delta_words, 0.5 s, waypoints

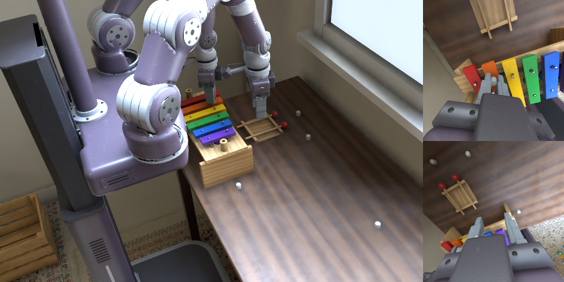R 60 819 1081, 0 100 0, 12 0 -99, 48. L -88 866 1221, 0 100 0, -14 -1 -99, 15. Base. Camera 1743, -7 65 76, 100 10 0

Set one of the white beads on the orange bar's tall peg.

R right 0 tipaway 0 L left 1 up 10 away 1 tipaway 0 open 15 B500500500
